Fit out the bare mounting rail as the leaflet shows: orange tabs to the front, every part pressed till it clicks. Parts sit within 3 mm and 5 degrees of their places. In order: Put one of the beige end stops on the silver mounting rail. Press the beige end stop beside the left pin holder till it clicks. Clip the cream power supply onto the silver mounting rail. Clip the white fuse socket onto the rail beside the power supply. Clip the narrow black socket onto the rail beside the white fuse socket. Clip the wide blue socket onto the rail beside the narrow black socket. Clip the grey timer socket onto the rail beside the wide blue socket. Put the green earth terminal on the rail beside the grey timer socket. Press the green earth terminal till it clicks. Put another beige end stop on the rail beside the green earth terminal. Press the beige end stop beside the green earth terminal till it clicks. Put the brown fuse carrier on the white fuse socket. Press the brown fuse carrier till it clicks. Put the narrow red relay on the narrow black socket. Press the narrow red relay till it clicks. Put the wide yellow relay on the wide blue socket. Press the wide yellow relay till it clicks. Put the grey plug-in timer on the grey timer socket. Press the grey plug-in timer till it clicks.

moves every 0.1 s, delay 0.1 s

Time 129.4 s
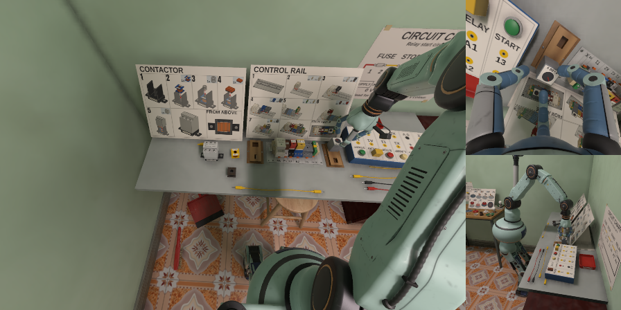C560 R607645356500600501400499505053t500466647i530517647m470517647e574532294

hold
hold
R499503501499500499500
R499507501
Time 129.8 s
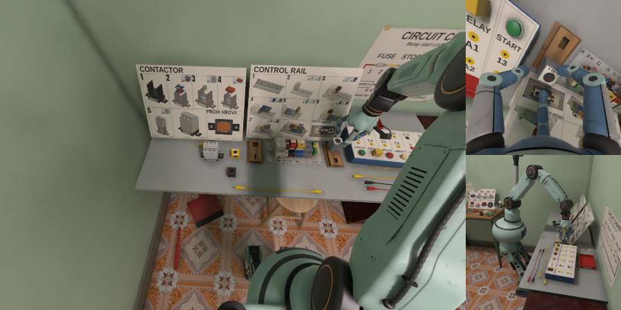C560 R607646356500600500400500505053t500466647i530517647m470517647e574532294

R500511501
R500513500
R500512500
R500509500t500506500i496497500m505497500
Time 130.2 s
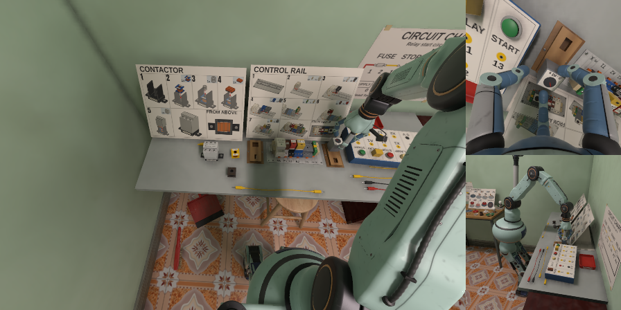C560 R607651356501600500400501505053t500466647i530517647m470517647e575534296

R500507500
R500504500t500506500i496497500
Rt500501500i499500500m501499500
R500501500t500503498i495498498m505497498
